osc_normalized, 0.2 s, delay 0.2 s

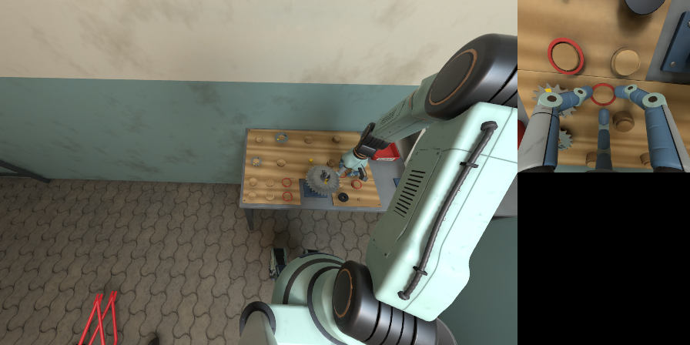R 419 -160 809, 0 0 -100, 41 91 0, 38, tips 0 -27 147, 23 13 147, -23 14 146. Base. Camera 36 213 1507, 46 2 -89, 4 -100 0

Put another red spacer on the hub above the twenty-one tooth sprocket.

[0.000, -0.003, -0.003, 0.000, 0.000, 0.000, 0.47, 0.000, 0.000, 0.000, 0.000, 0.000, 0.000, 0.000, 0.000, 0.000, 0.000, 0.000, 0.000]
